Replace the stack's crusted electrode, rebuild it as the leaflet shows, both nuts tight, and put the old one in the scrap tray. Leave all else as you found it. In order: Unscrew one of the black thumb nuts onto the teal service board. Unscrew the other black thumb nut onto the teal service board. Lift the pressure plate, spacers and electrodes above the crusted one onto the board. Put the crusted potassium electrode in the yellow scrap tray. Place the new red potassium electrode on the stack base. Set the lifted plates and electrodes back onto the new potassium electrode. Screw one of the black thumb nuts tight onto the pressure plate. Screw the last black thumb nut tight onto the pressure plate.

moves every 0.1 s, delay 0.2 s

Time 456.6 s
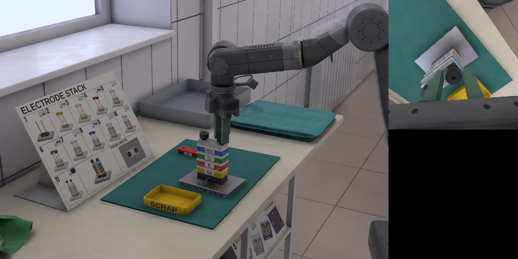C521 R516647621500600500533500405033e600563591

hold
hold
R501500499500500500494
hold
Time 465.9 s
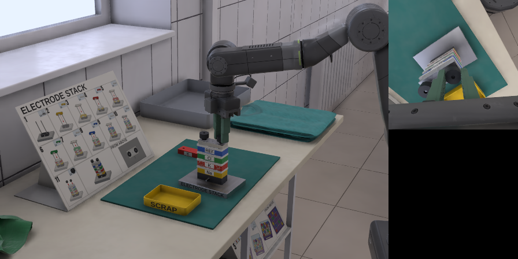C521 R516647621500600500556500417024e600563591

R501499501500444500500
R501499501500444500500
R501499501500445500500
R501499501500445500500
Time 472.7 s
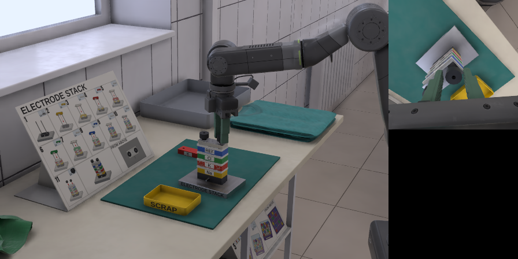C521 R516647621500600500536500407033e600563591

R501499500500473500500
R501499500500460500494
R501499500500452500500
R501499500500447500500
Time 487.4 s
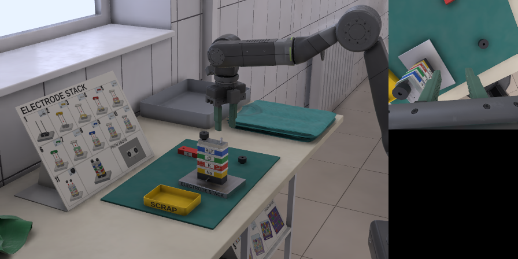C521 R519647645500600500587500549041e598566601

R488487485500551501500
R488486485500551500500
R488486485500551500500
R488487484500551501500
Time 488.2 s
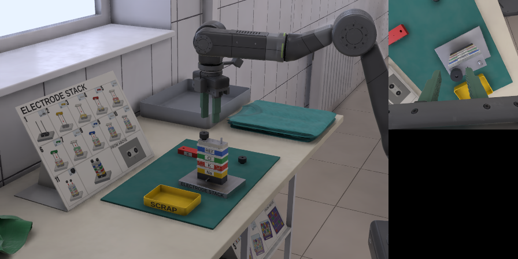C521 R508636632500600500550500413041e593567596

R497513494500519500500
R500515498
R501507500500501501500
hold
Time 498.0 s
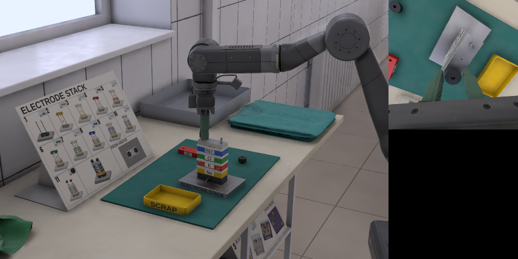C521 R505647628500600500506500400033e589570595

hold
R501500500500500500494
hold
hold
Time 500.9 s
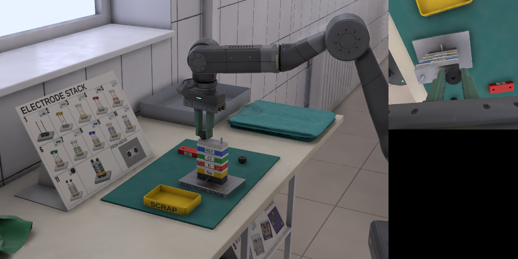C521 R504647628500600500414500552024e589570595

R501500500500446500500
R501500500500446500500
R501500500500446500500
R501500500500448500500
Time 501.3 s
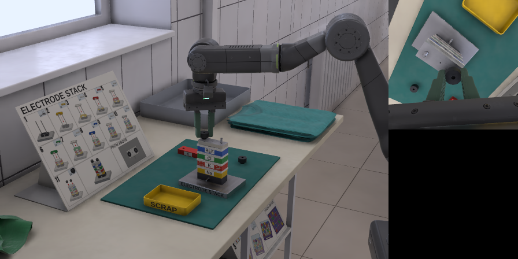C521 R504647628500600500404500471024e589570595

R501500500500452500500
R501500500500465500500
R501500500500484500500
hold
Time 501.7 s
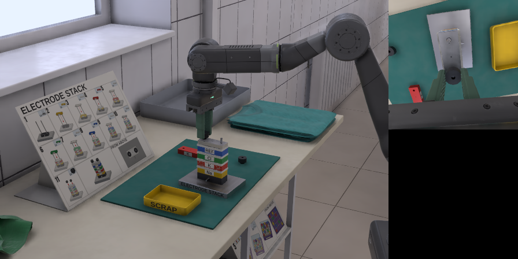C521 R505647628500600500449500414024e589570595

hold
R501500500500501500510
R501500500500501500509
hold
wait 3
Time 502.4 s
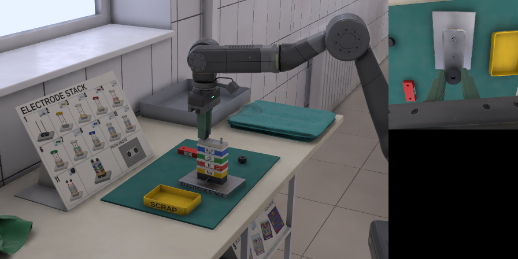C521 R505647628500600500456500410024e589570595

R501499499500503500500
R501499499500519500500
R501499500500538500500
R501499500501549500500
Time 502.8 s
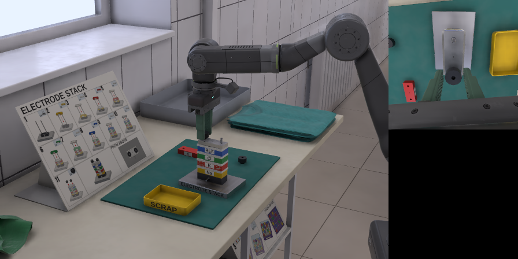C521 R505647628500600500454500411033e589570595

R501499500501554500500
R501499499500557500500
R501499500500557501500
R501499500500557501500
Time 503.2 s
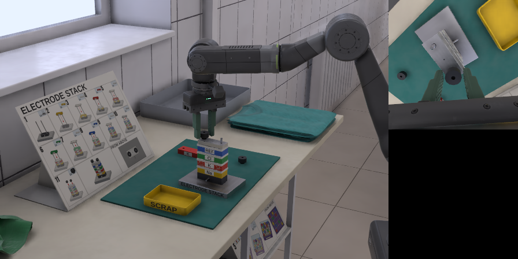C521 R505647628500600500408501461033e589570595

R501499500500557500500
R501499500500557500500
R501500499500557500500
R501499499500557500500
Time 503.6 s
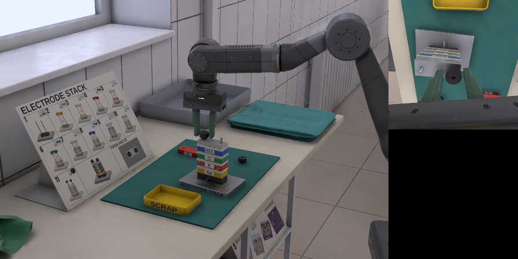C521 R505647628500600500407500536033e589570595

R501499500500557500500
R501499500500557500500
R501500499500557500500
R501500499500557500500
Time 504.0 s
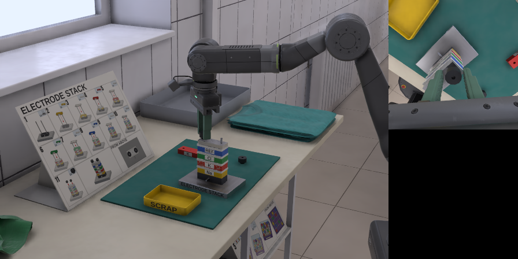C521 R504647628500600500478500597033e589570595

R501499500500557500500
R501499500500557501500
R501499500500557501500
R501499500500557500500
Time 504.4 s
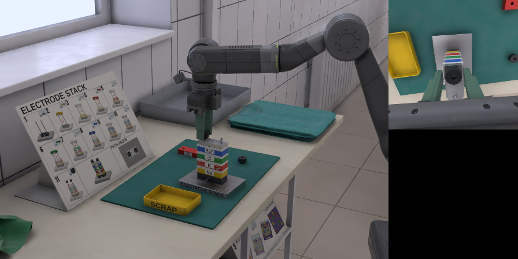C521 R505647628501600500560499580033e589570595

R501499500500557500500
R501500499500557500500
R501499499500557501500
R501499500500557501500
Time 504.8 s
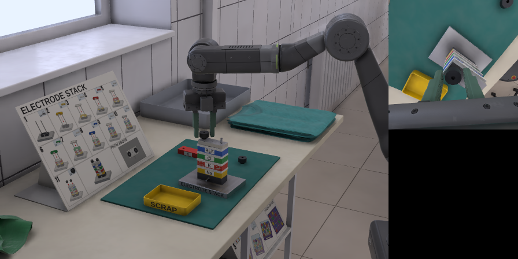C521 R504647628500600500600500505033e589570595

R501499500500557500500
R501499500500553500500
R501499499500544500500
R501499499500526500500
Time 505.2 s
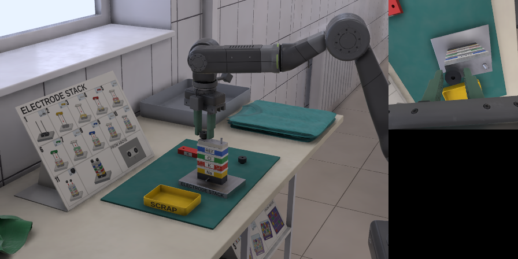C521 R505647628500600500575500434033e589570595

R501500500500509500500
R501500500
hold
R501499499500500500494
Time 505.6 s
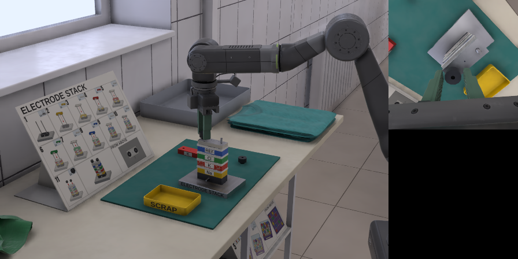C521 R505647628500600500531500405033e589570595

hold
hold
hold
R501499500500500501494
hold
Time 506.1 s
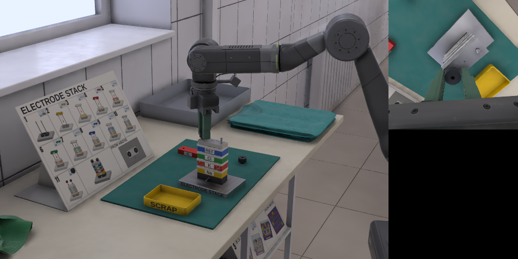C521 R505647628500600500531500405027e589570595

R501499500500499500494
R501499500500494500500
R501499500500486500500
R501499499500473500500
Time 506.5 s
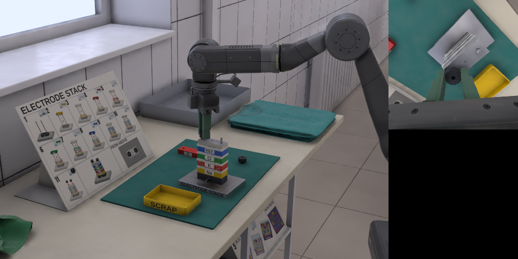C521 R504647628500600500533500405025e589570595

R501499499500461500500
R501499499500452500500
R501499500500446500500
R501499500500444500500
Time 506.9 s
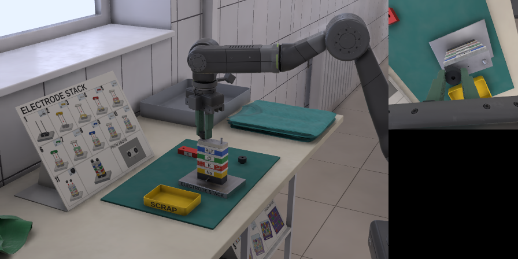C521 R504647628500600500572500431024e589570595

R501499500500444500500
R501499499500444500500
R501499499500444500500
R501499499500444500500
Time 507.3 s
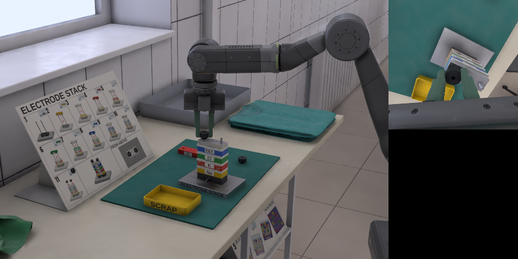C521 R504647628500600500600500509024e589570595

R501499500500444500500
R501499500500444500500
R501499500500444500500
R501499500500444500500
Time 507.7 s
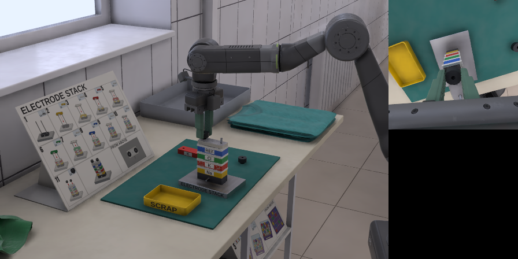C521 R504647628500600500567500574024e589570595

R501499500500444500500
R501499500500444500500
R501499500500444500500
R501499500500444500500
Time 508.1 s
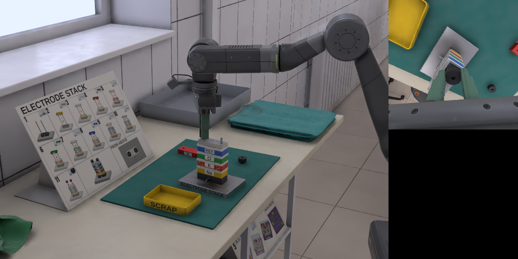C521 R504647628500600500488500599024e589570595

R501499500500444500500
R501499500500444500500
R501499500500444500500
R501499500500444500500
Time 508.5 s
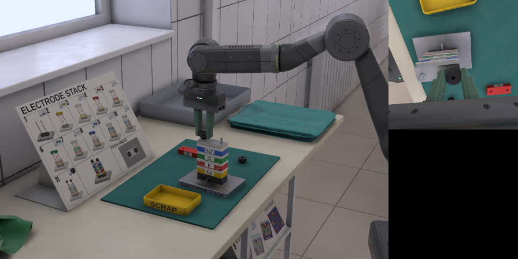C521 R504647628500600500411500546024e589570595

R501499500500444500500
R501499500500444500500
R501499500500445500500
R501499500500449500500
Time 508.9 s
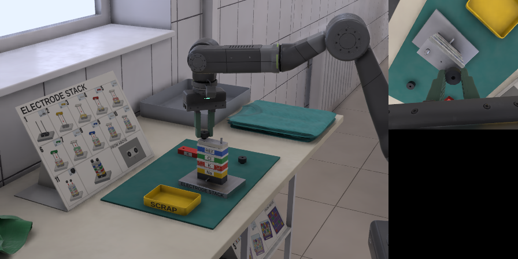C521 R504647628500600500407500463024e589570595

R501499500500456500500
R501499500500474500500
R501499500500491500500
hold
